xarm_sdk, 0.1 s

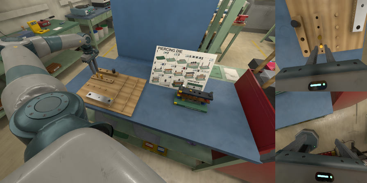R 439 -282 233, 0 0 -100, 0 -100 0, 128. L 400 782 95, 0 0 -100, -92 -38 0, 30. Base. Head 42 48. Camera 112 54 637, 49 44 -75, 67 -74 0
right.set_servo_cartesian([438.9, -281.7, 233.2, 180.0, 0.1, 0.0])
right.set_gripper_position(850)
left.set_servo_cartesian([399.9, 781.9, 95.4, 179.8, 0.0, -67.4])
left.set_gripper_position(196)
base.move(0.0, 0.0, 0.0)
head.move(42.1, 48.4)

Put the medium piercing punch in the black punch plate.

right.set_servo_cartesian([438.8, -281.7, 233.2, 180.0, 0.1, 0.0])
left.set_servo_cartesian([400.1, 782.2, 91.8, 179.8, -0.1, -67.4])
